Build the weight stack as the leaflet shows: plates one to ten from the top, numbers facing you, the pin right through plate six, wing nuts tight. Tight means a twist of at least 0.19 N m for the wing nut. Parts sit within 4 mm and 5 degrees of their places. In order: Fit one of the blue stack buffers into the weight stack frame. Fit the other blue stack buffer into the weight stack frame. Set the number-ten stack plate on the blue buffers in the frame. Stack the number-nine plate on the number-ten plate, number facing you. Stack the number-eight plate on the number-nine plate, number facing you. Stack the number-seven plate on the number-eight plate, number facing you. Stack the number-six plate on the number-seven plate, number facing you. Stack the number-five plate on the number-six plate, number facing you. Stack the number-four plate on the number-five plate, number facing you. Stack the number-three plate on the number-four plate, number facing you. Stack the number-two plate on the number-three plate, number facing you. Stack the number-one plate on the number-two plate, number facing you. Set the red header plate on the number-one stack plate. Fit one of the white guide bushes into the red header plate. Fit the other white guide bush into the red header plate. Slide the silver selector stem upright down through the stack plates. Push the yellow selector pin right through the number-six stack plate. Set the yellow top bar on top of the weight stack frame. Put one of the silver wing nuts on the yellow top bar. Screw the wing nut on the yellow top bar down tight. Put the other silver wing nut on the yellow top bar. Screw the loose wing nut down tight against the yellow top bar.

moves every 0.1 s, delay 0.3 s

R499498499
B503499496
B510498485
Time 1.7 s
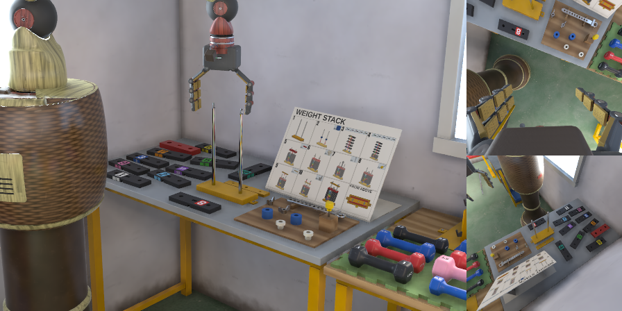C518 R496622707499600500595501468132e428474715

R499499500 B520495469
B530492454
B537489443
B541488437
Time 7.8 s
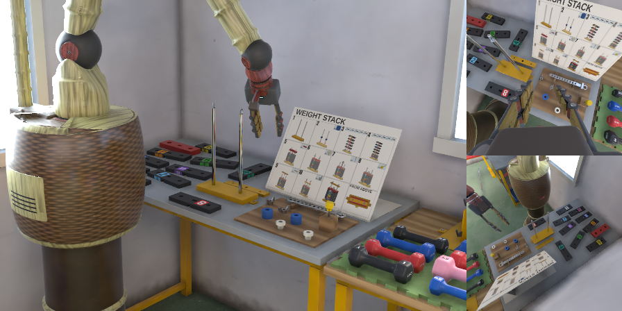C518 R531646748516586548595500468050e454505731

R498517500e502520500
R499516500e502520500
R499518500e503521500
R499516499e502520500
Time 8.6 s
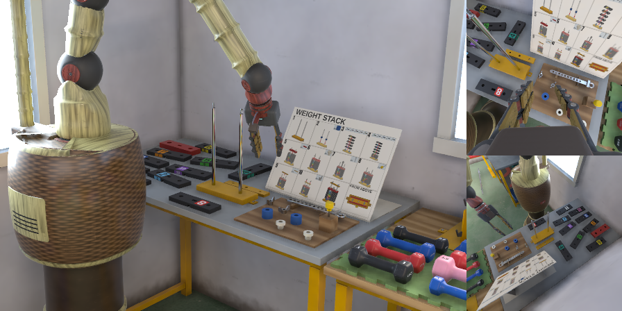C518 R531661748516586548595500468050e454520731

R499516500e502519500
R499515500e502518500
R499513500e501517500
R498515500e502518500
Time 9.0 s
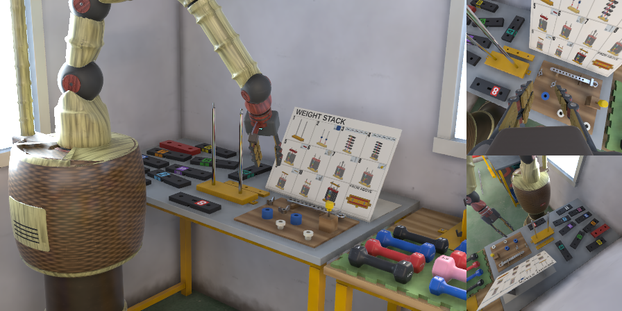C518 R531669748516586548595500468050e454527731

R498515500e502518500
R499516500e503518500
R499513499e502517500
R499514500e502517500
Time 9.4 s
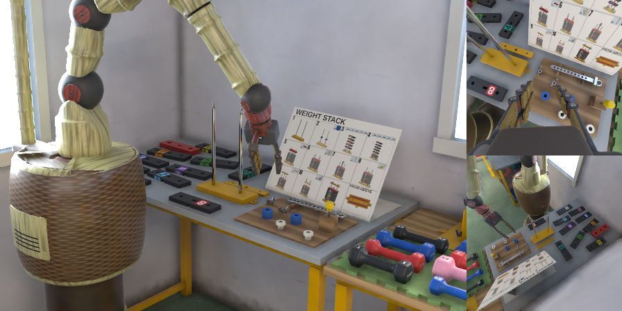C518 R531675748516586548595500468050e454534731

R499513500e501517500
R498515500e502518500
R498514500e501518501
R499516500e503519500
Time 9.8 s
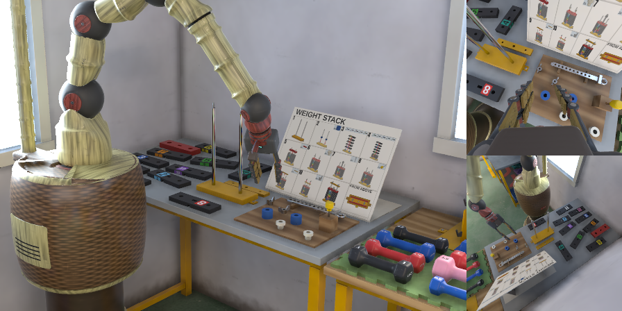C518 R531682748516586548595500468050e454541731

R499514500e502518500
R499514500e502518500
R499514499e501518501
R498516500e502519500
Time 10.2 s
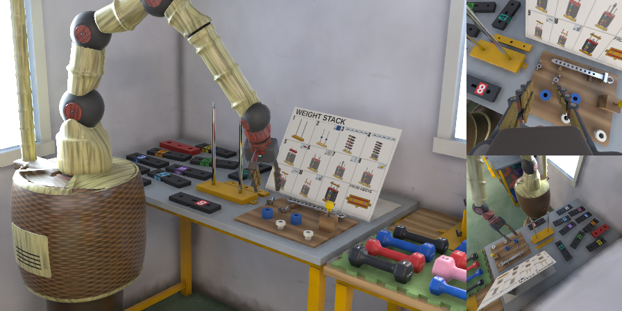C518 R531689748516586548595500468050e454548731

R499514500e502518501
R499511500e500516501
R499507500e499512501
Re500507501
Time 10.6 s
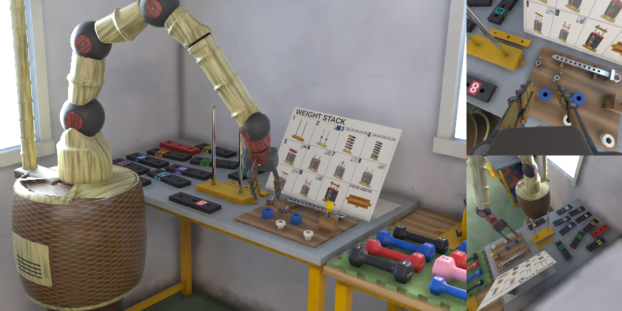C518 R531695748516586548595500468050e454554731

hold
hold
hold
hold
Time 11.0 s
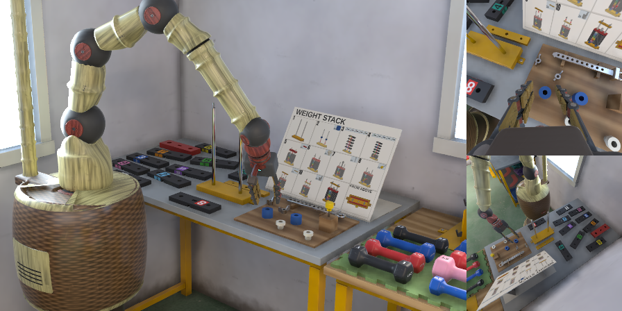C518 R531698748516586548595500468050e453559732

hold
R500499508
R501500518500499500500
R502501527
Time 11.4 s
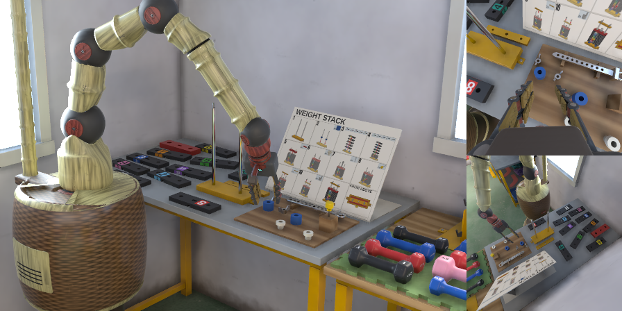C518 R531698748516586548595500468050e453559732

R502501529
R502500527
R501499522
R501499512
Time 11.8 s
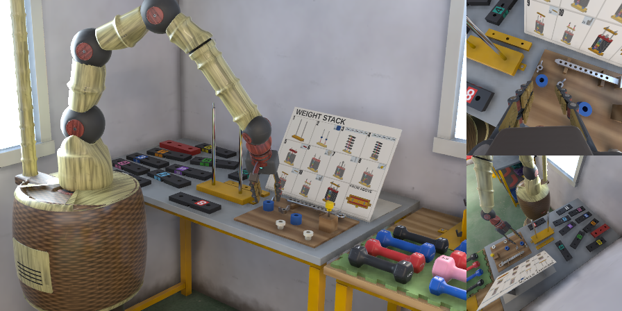C518 R532699756515587547595500469050e454559734

R500499504500500500500
hold
hold
hold
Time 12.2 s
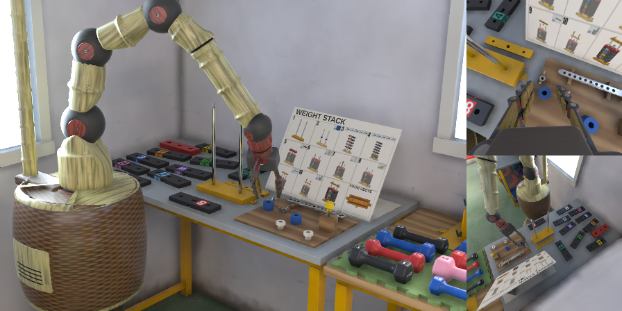C518 R533699764515587547595500469050e454559739

hold
R498498499
hold
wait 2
R499504500
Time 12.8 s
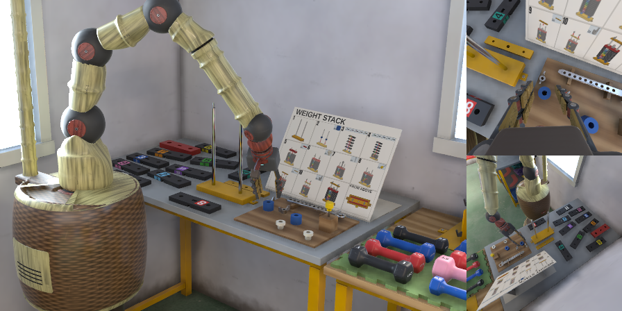C518 R533699763515587547595500469050e455560739

R498509500
R498514500
R499513500
R499513500
R499510500
